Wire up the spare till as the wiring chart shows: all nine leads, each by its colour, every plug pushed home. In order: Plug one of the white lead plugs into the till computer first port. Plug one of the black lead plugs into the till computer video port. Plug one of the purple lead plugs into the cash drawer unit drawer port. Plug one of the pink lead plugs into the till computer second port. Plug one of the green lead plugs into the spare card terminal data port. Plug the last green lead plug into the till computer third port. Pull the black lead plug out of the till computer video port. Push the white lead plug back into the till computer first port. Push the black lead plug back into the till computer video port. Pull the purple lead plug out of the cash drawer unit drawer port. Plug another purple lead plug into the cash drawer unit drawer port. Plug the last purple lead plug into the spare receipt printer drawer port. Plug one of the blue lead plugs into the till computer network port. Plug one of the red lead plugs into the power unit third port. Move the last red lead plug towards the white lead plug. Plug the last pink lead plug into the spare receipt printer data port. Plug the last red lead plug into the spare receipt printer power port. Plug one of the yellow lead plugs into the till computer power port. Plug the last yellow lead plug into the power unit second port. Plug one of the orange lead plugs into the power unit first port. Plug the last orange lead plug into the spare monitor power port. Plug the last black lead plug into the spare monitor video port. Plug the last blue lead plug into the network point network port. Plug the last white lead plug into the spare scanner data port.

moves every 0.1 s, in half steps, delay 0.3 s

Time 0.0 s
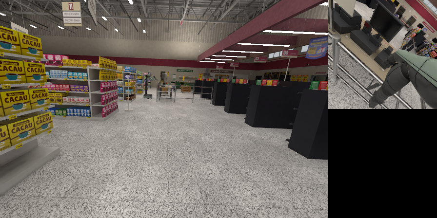C513 R393550999500600500599500514115t519487648i527625649m505626650r484626645e329548999

hold
B500500499
B500500495
B500500491
B500500486
B500500481
B500500477
R498500500 B500500473
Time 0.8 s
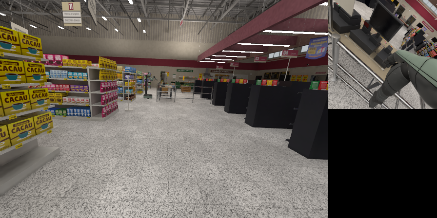C513 R391550999500600500599500513115t519487648i527625649m505626650r484626645e328548999

B500500469
B500500465
B500500461
R498500500 B500500457
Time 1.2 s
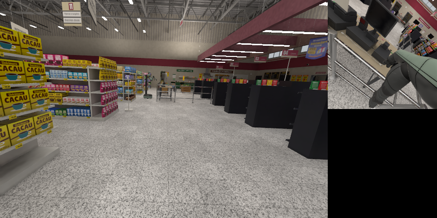C513 R382550999500600500600500506115t519487648i527625649m505626650r484626645e323548999

B500500454
B500500451
R500498500 B500500448
B500500445
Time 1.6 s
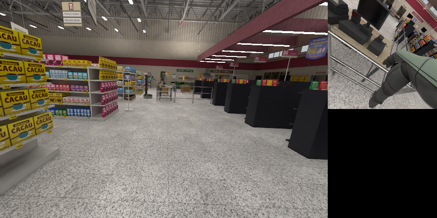C513 R365550999500600500600500494115t519487648i527625649m505626650r484626645e312548999

B500500442
R498500500 B500500439
B500500437
B500500436
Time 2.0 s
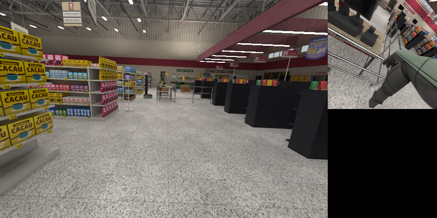C513 R340550999500600500598500478115t519487648i527625649m505626650r484626645e298547999

B500500434
B500500433
B500500432
B500500431
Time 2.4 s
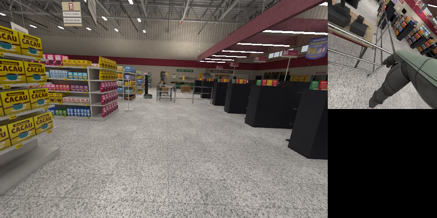C513 R307550999500600500591500460115t519487648i527625649m505626650r484626645e278547999

B500500431
B500500431
B500500431
B500500431
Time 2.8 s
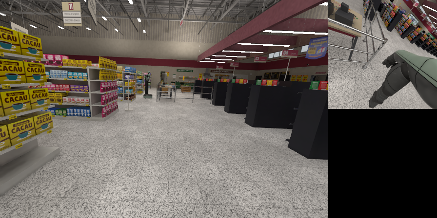C513 R269550999500600500581500441115t519487648i527625649m505626650r484626645e257547999

B500500432
B500500433
B500500434
B500500436
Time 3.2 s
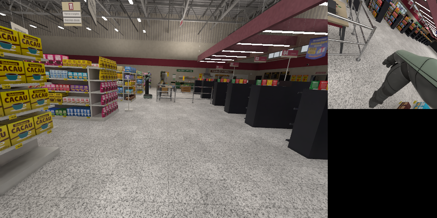C513 R231550999500600500566500425115t519487648i527625649m505626650r484626645e236547999

B500500438
B500500440
B500500443
B500500446
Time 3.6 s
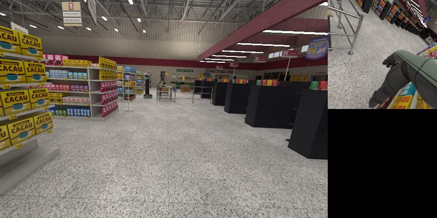C513 R195550999500600500550500413115t519487648i527625649m505626650r484626645e216547999

B500500448
B500500451
R502500500 B500500455
B500500459
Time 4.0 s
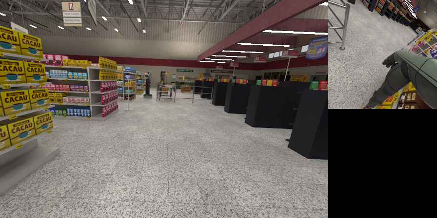C513 R167550999500600500533500406115t519487648i527625649m505626650r484626645e201547999

B500500462
R502498499 B500500466
B500500470
B500500474
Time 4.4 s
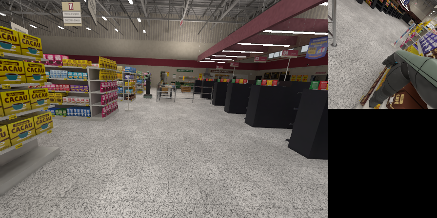C513 R146550999500600500519500402115t519487648i527625649m505626650r484626645e190548999

B500500479
B500500483
R502500499 B500500488
B500500492
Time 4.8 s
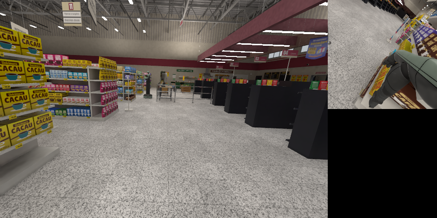C513 R134550999500600500510500400115t519487648i527625649m505626650r484626645e184547999

hold
hold
hold
R530512472499504498500
